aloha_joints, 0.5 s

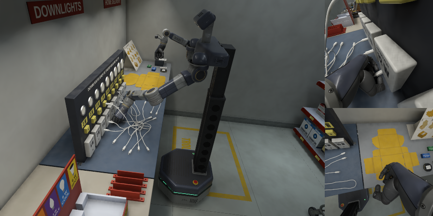R joints 92 88 -68 101 97 -100 54, 356 -387 302, -27 51 -82, 69 -49 -53, 10, tips 17 29 106, 18 65 108, 6 43 75, -10 41 66, -21 39 59. L joints 21 61 -103 59 25 -80 156, 618 220 -3, 47 -2 -88, -5 -100 0, 10, tips 18 -29 106, 18 -65 108, 7 -44 74, -10 -40 66, -21 -39 59. Torso joints 643. Base. Camera 227 1400 850, 3 -86 -50, -99 -8 8
[0.366, 1.068, -1.796, 1.025, 0.436, -1.395, 2.728, 0.11, 0.018, -0.029, 0.106, 0.018, -0.065, 0.108, 0.007, -0.044, 0.074, -0.010, -0.040, 0.066, -0.021, -0.039, 0.059, 1.611, 1.543, -1.180, 1.764, 1.698, -1.739, 0.941, 0.10, 0.017, 0.029, 0.106, 0.018, 0.065, 0.108, 0.006, 0.043, 0.075, -0.010, 0.041, 0.066, -0.021, 0.039, 0.059, 0.643, 0.000, 0.000, 0.000]

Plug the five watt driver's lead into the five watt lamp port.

[0.365, 1.066, -1.796, 1.022, 0.437, -1.393, 2.728, 0.01, 0.018, -0.034, 0.106, 0.019, -0.056, 0.108, 0.007, -0.044, 0.074, -0.010, -0.040, 0.066, -0.021, -0.039, 0.059, 1.610, 1.543, -1.180, 1.763, 1.698, -1.740, 0.942, 0.10, 0.018, 0.030, 0.106, 0.017, 0.065, 0.108, 0.006, 0.043, 0.074, -0.010, 0.040, 0.066, -0.021, 0.039, 0.059, 0.642, 0.000, 0.000, 0.000]
